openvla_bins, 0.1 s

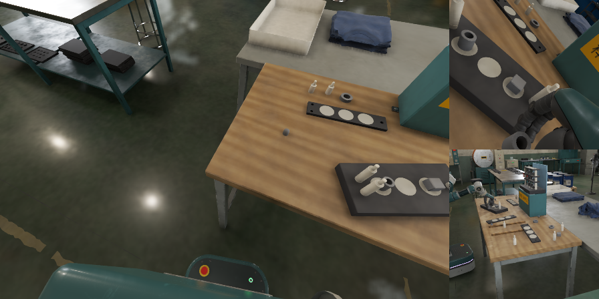R 581 160 399, -1 57 82, -9 -82 56, 19, tips 15 28 124, 24 62 125, 7 60 125, -10 42 56, -22 41 51. Base. Camera 504, 0 -55 -83

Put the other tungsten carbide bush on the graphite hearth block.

128 128 128 128 128 128 12 128 128 128 128 128 128 128 128 128 128 128 128 128 128 128 132 143 128
